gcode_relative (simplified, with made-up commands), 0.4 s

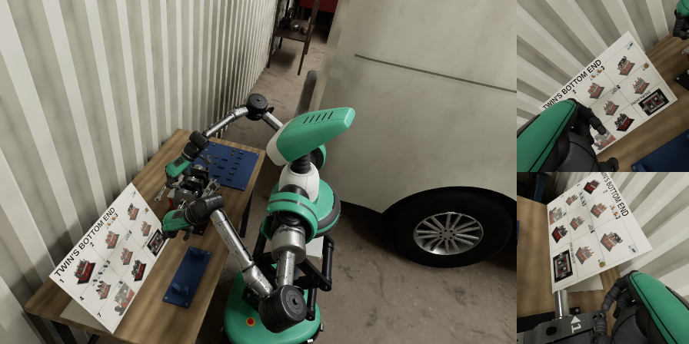R 516 47 190, 0 0 -100, 64 77 0, 3, tips 18 33 107, 18 59 108, 7 44 67, -10 42 60, -22 40 54. L 381 340 282, 0 1 -100, -100 1 0, 22, tips 15 -21 124, 15 -73 125, 6 -43 74, -10 -40 66, -21 -39 60. Base. Camera 96 935 1112, 9 -77 -63, -96 -23 14

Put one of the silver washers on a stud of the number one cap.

T1 G91 G1 X0.6 Y0.1 Z-8.6 A0.0 B0.0 C0.0 S0.0
